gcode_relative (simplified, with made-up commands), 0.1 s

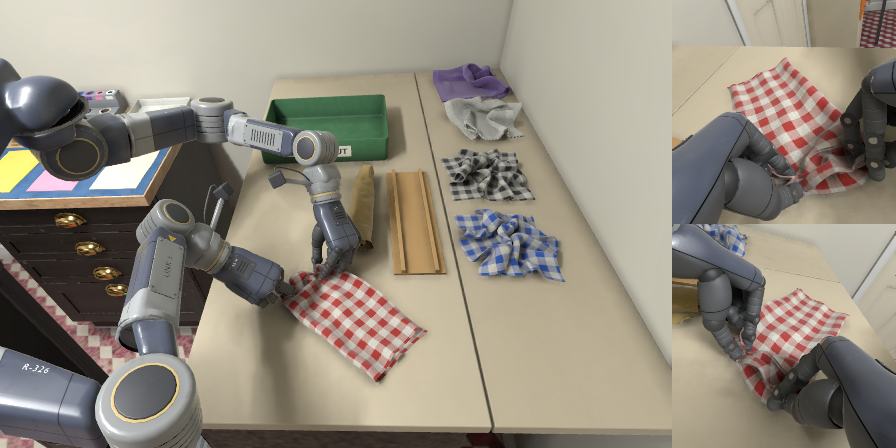R 435 84 20, 19 29 -94, 89 -45 4, 0, tips 11 51 122, 21 41 122, 10 61 126, -10 43 56, -22 42 51. L 515 123 15, -29 -23 -93, -67 75 2, 0, tips 17 -33 125, 17 -51 126, 6 -43 74, -10 -40 66, -21 -39 60. Base. Camera 602 -388 641, -7 71 -70, 100 4 -7

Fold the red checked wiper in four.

T2 M100 (thumb) 2.1 -5.5 -5.3
T2 M100 (index) 2.1 5.9 -6.2
T2 M100 (little) 1.0 0.0 -1.3
